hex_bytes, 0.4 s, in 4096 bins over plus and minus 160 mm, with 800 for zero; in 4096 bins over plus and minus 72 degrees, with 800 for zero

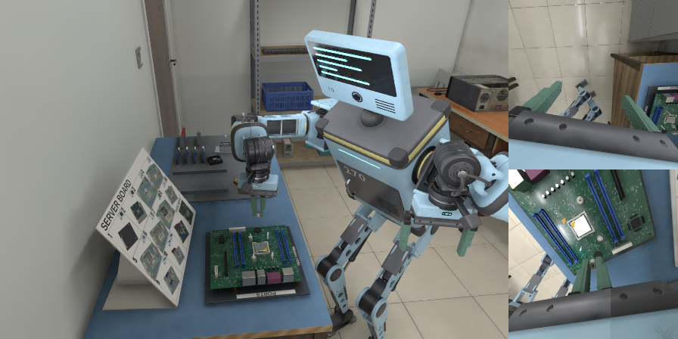R 8 623 874, 1 100 1, -99 1 16, 12. L 387 526 602, 1 100 0, -99 1 17, 110. Base. Camera 751, 0 48 88, 100 1 0

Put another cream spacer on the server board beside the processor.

BAA627836800800800FF7800800800800800800000800800800
